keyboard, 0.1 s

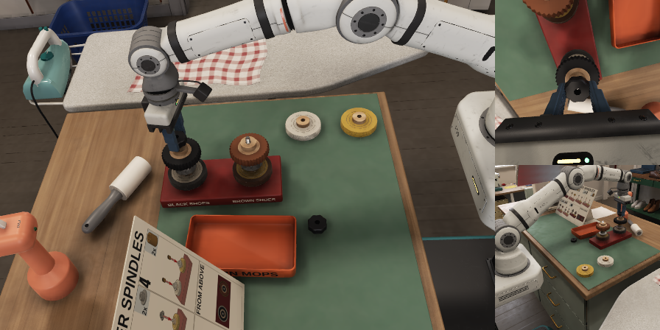R -227 723 702, -1 100 0, -21 0 -98, 36. Base. Camera 903, -8 76 65, 99 10 0

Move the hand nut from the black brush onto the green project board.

> x36
